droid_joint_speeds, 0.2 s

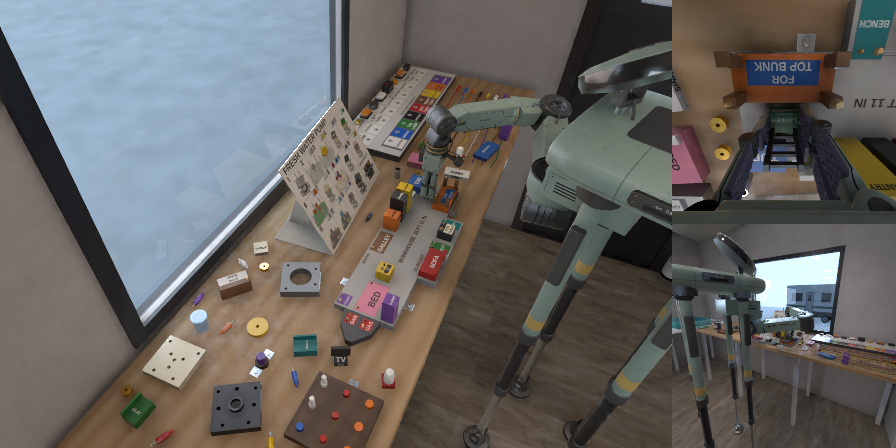R joints 66 99 -76 130 -75 95 -133, 578 5 853, 0 0 -100, -33 94 0, 35. Torso joints 580. Base. Camera -72 1039 1814, 53 -50 -69, -69 -72 0

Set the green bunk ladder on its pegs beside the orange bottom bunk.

[-0.01, -0.02, -0.04, -0.01, -0.04, -0.02, -0.01, 0.77, 0.000, 0.000, 0.000, 0.00]
